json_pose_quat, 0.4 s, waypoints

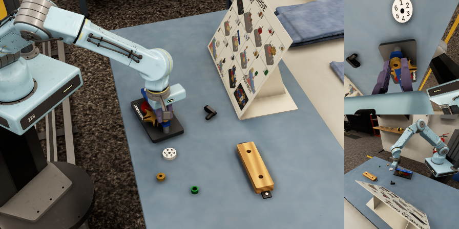R 642 77 80, 0 0 -100, -49 -87 0, 22. Camera 1344 -786 1064, -46 60 -66, 83 56 -7
{"arm": {"position": [0.642, 0.077, 0.080], "rotation": [0.002, -0.968, 0.251, 0.000], "gripper": 0.022}}

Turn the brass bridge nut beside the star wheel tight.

{"arm": {"position": [0.635, 0.084, 0.080], "rotation": [-0.001, -0.781, 0.625, 0.003], "gripper": 0.000}}
